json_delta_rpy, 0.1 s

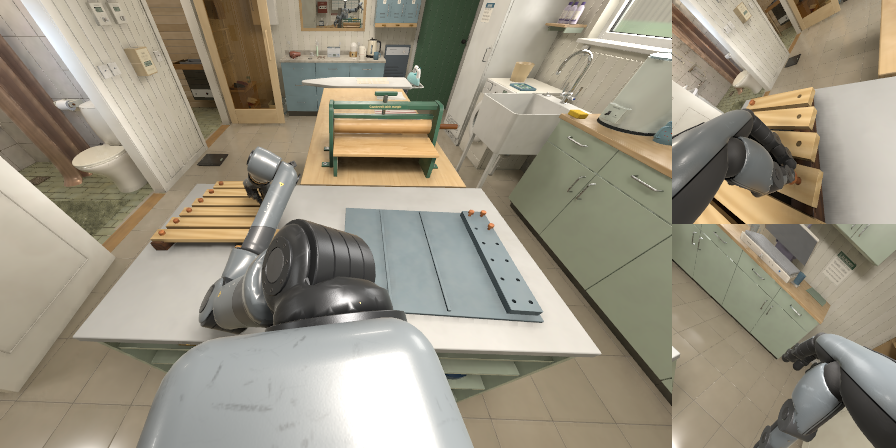R 585 -68 337, 0 0 -100, 100 0 0, 96, tips 17 -13 122, 29 106 123, 6 107 125, -18 107 121. L -114 720 91, 1 0 -100, 61 -80 0, 0, tips 17 -42 123, 24 -52 125, 6 -50 123, -13 -41 65. Base. Head 83 45. Camera 60 81 586, 9 71 -70, 99 -12 0

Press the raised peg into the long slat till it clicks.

{"left": {"position": {"x": 0.1, "y": -0.1, "z": -4.4}, "thumb": {"thumb_x": -0.5, "thumb_y": 1.4, "thumb_z": 1.1}, "index": {"index_x": -0.1, "index_y": -1.0, "index_z": 0.6}, "ring": {"ring_x": 0.0, "ring_y": -0.1, "ring_z": -1.7}}}
